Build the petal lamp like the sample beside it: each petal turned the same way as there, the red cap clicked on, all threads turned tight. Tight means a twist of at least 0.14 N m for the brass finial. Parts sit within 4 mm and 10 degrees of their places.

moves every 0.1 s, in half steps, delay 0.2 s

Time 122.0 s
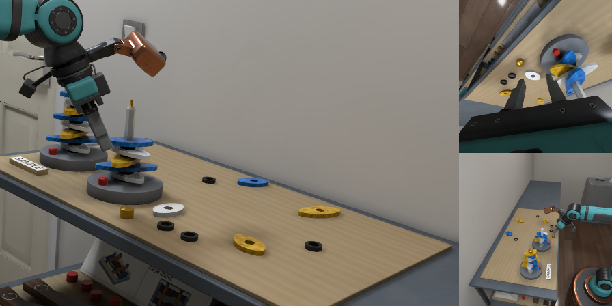C513 R458573539540590514467500594042

R602550451495498508500
R597548452495500508500
R585542458497500507500
R564532466498500504500
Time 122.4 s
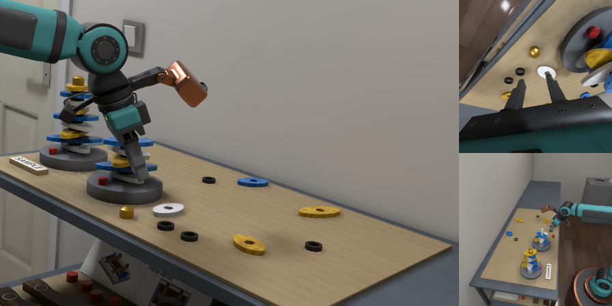C513 R474581532536592513466500594042

R536518479
R515506490498500501500
hold
hold
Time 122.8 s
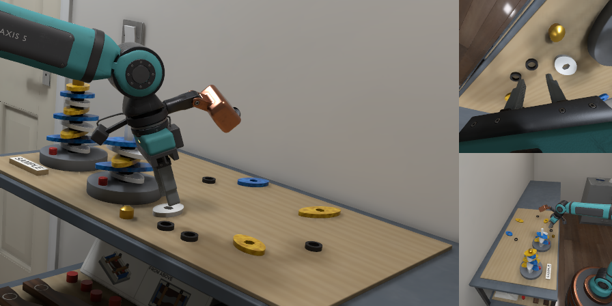C513 R487588525532594512466500594042

hold
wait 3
R498498501
hold
hold
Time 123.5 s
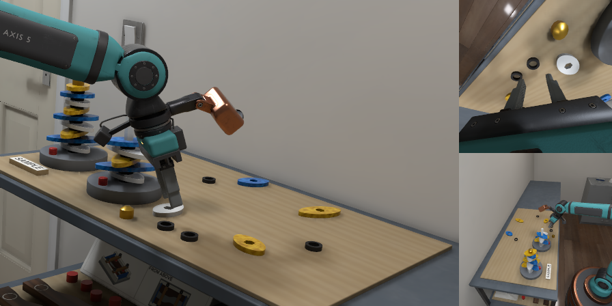C513 R487588525532594511466500594042

R499528498
R500556500
R502570499
R500560500
hold
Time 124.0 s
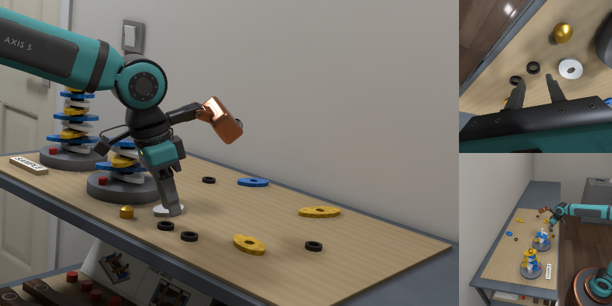C513 R488595525532594511466500594042

hold
R497500499
R497500499500500500476
hold
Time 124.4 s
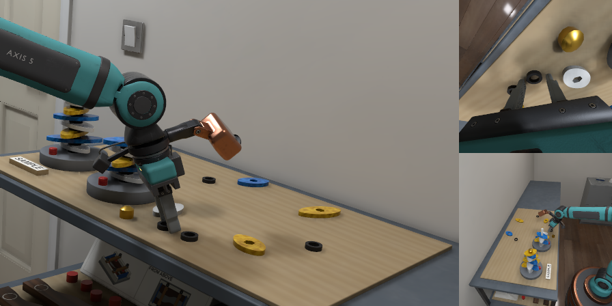C513 R488599525532594512466500594041

hold
hold
R498486501
R497460502
R491428513
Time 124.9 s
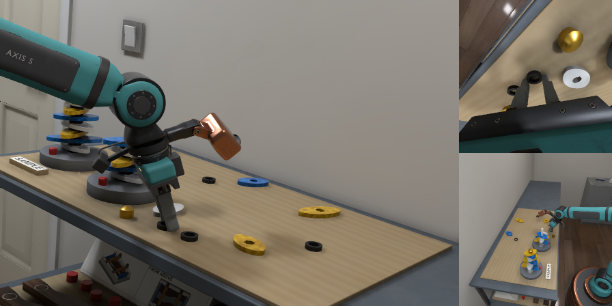C513 R487599525532594512466500594027

R481402526
R475388542
R469384551500498500500
R466386555
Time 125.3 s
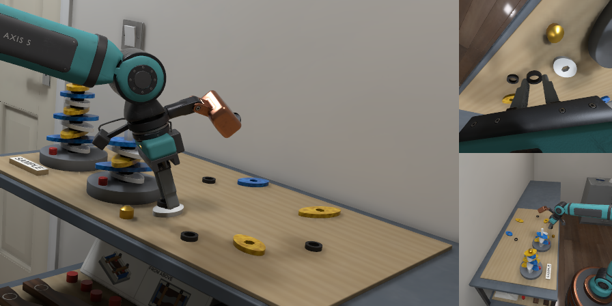C513 R485585529532594511466500594027

R465388556
R466390558
R466388558
R466390558
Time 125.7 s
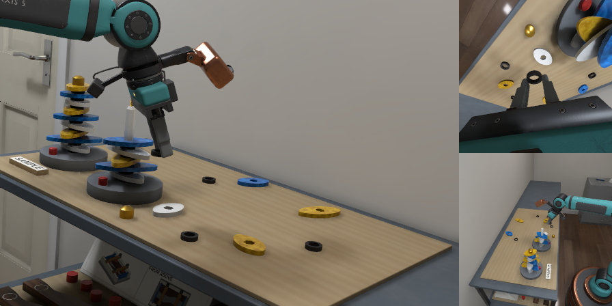C513 R480567538532594511465500594027

R465388556
R462394560
R459404569500498500500
R454442580
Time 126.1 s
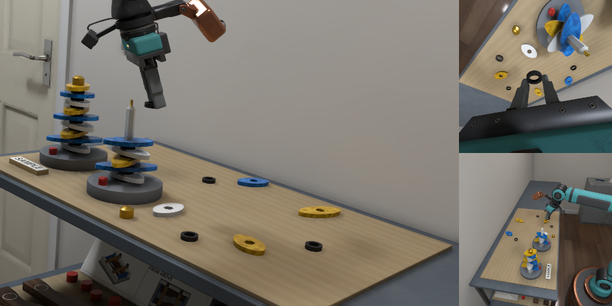C513 R474548548532594512465500594027

R448494586
R453542578
R462572560
R476578537
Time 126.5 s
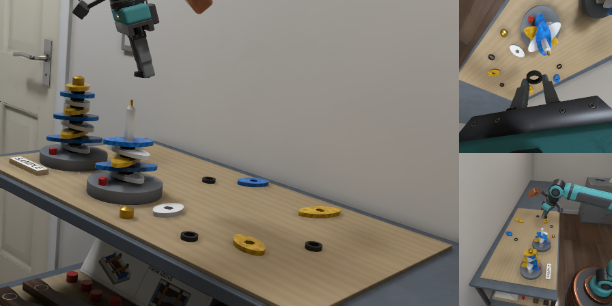C513 R466541564532594511464501593027

R488570515
R495548503
R497524499
R499508498
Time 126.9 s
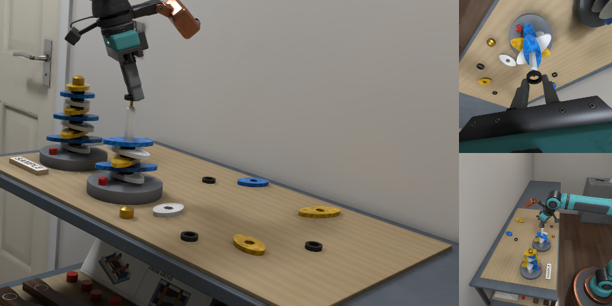C513 R463554569532594512464501593027

hold
hold
hold
hold
hold
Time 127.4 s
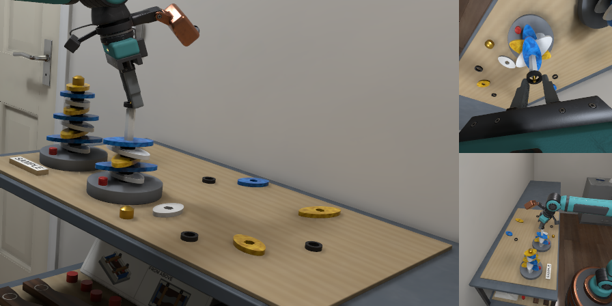C513 R463555569532594512464500593027

hold
R500496496
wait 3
R498502501
R497506502
R497508499
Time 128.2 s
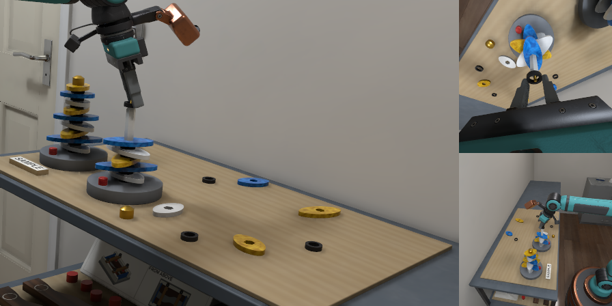C513 R463555568532594512464500593027

R497506499
hold
R499500498
hold
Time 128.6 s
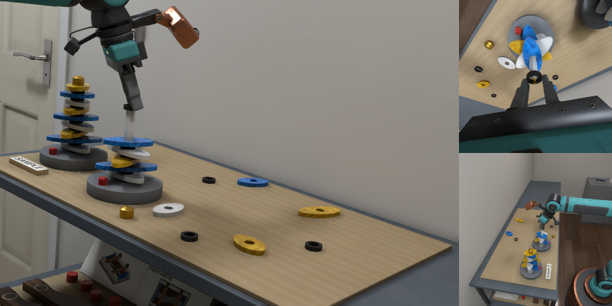C513 R463557569532594512464500593027

hold
R499526498
R499552498
R499574498
R497572499
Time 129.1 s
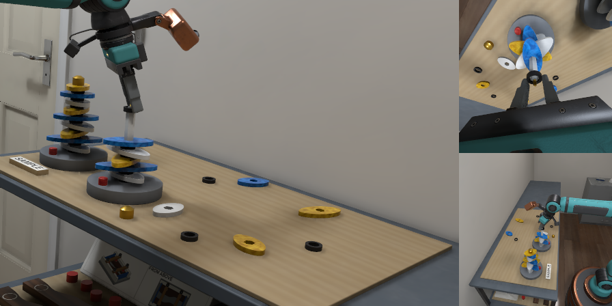C513 R463561569532594512464501593027

R497552499
R497530499502500499515
hold
hold
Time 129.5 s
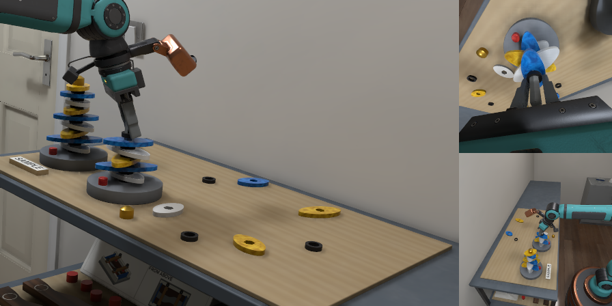C513 R463571569532594512464501593027

hold
R499492498500500500516
R499470498
R499440498
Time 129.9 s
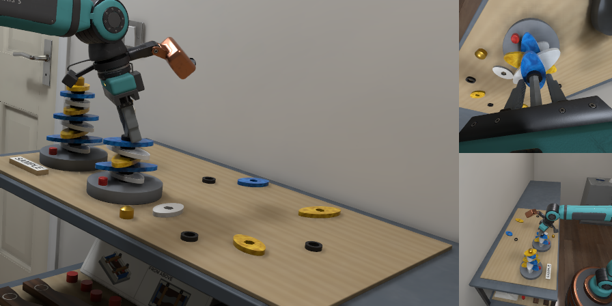C513 R463572569532594512464500593052

R507408500
R520394506500498500500
R554412518501498497500
R586444530502496496500
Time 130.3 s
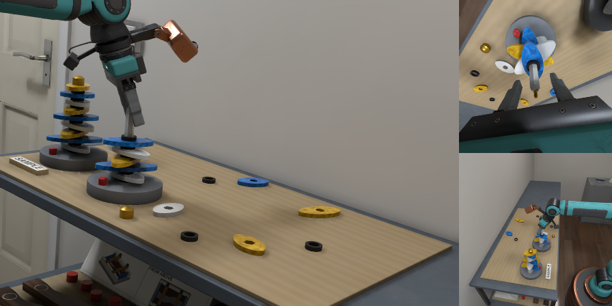C513 R463561569532594512464500593058

R611478540501496494500
R621498544501494494500
R623506544503494493500
R624508542505496492500
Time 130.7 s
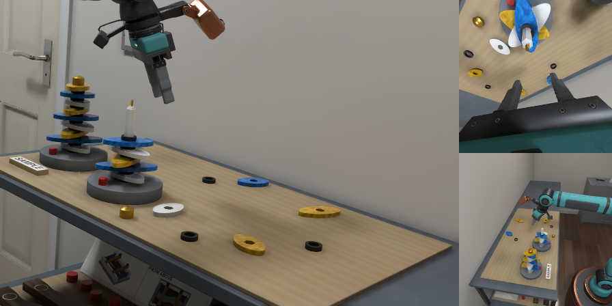C513 R481552575534593514462500592058

R623512536505496492500
R624518530503496493500
R622530517503496493500
R622540505503496493500
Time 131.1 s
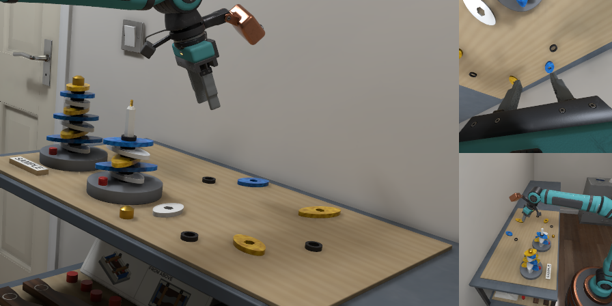C513 R503554582537591517459500591058

R616550488503494493500
R610558475503494493500
R605564468503496493500
R602568463503496493500
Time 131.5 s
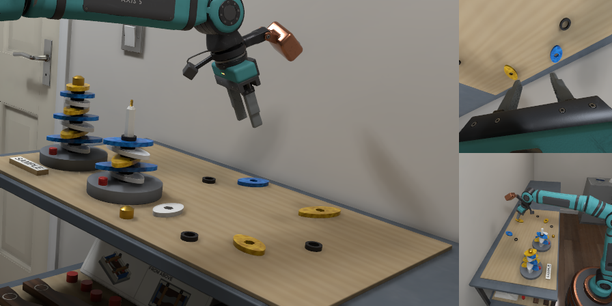C513 R524563582539590519456500590058

R602568463503496493500
R601568461503496493500
R601566461503496493500
R598564464
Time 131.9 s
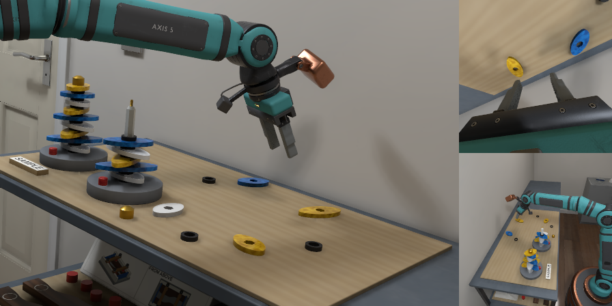C513 R540574576541588522454500589058

R585556469502498496500
R568544476502498496500
R538524485
hold
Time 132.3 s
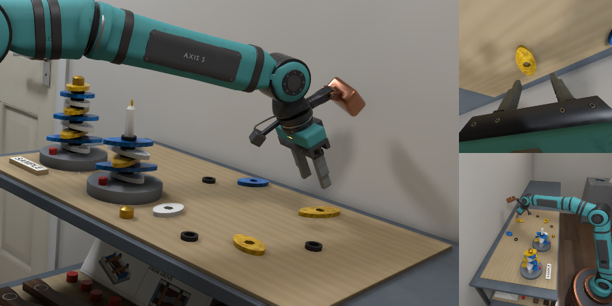C513 R557585570543587524452499588058

hold
R497496499
hold
hold
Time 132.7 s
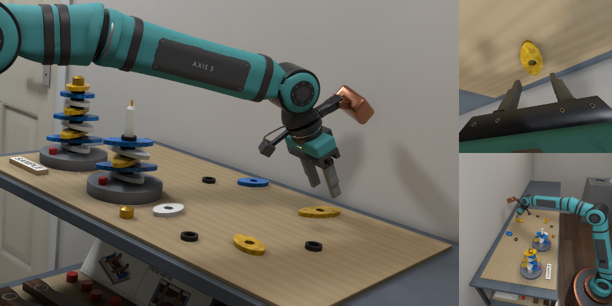C513 R561587568544587524452500588058

hold
R497496502
hold
R497496502
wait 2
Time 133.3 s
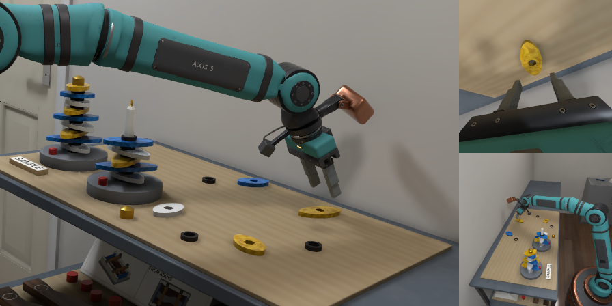C513 R561587569544587524452500588058

R500526500500504500500
R502556499500508500500
R502572499
R500562500
hold
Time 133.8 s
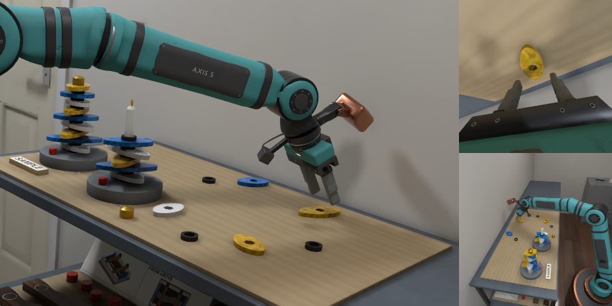C513 R561593569544587523455500589058

R497510499
R498500501500500500476
hold
hold
